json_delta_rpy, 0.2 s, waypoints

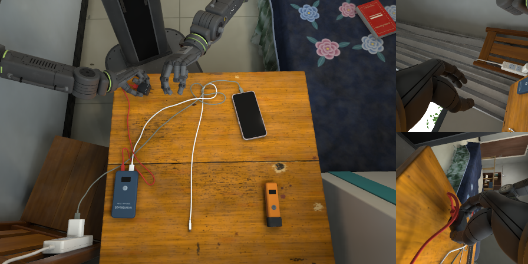R 334 -99 692, 43 48 -77, -74 67 0, 32, tips 13 18 104, 20 63 105, 6 62 105, -8 34 49, -18 34 45. L 474 -31 870, 75 -43 -50, -5 72 -69, 31, tips 13 -18 105, 20 -61 105, 5 -61 105, -8 -34 55, -18 -33 50. Base. Camera 826 -118 1551, -31 13 -94, 40 91 0

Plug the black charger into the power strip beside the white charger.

{"right": {"position": {"x": 14.9, "y": -14.7, "z": 46.1}, "rotation": {"roll": 0.0, "pitch": 0.1, "yaw": -9.9}, "grip": 0.19, "thumb": {"thumb_x": 2.5, "thumb_y": 27.5, "thumb_z": -9.0}, "index": {"index_x": -1.1, "index_y": -13.5, "index_z": -3.1}, "middle": {"middle_x": -1.1, "middle_y": -14.5, "middle_z": -5.0}, "ring": {"ring_x": -1.0, "ring_y": 0.8, "ring_z": 0.1}, "little": {"little_x": 0.4, "little_y": -0.1, "little_z": 0.1}}, "left": {"position": {"x": -0.1, "y": 0.1, "z": 0.0}, "thumb": {"thumb_x": 0.0, "thumb_y": 0.2, "thumb_z": -0.7}, "index": {"index_x": 0.0, "index_y": -0.2, "index_z": 0.0}, "middle": {"middle_x": 0.0, "middle_y": 0.1, "middle_z": 0.0}, "ring": {"ring_x": -0.6, "ring_y": 0.0, "ring_z": -0.4}, "little": {"little_x": 0.4, "little_y": 0.0, "little_z": 0.4}}, "base": {"forward": -0.1, "left": 0.1, "turn_left": 0.0}}
